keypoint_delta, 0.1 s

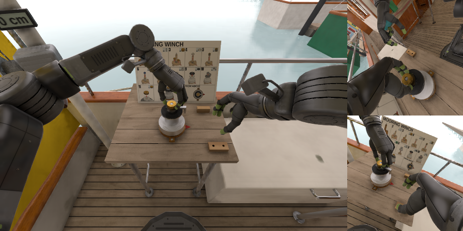R 143 299 251, -34 94 0, -1 0 100, 56, tips 15 11 124, 24 83 126, 6 82 125, -10 40 66, -22 40 59. L -7 324 361, -1 100 0, -93 -1 36, 34, tips 16 -21 124, 24 -70 125, 6 -70 125, -10 -42 56, -22 -42 51. Base. Head 0 38. Camera 471, 0 74 68, 100 0 0

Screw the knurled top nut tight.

R499499499500501496500501505t500499500i500500500m500500500r500500500l500500500 L499500499493500474509500525t500503500i499498500m500498500r500500500l500500500 B500500500 E501500
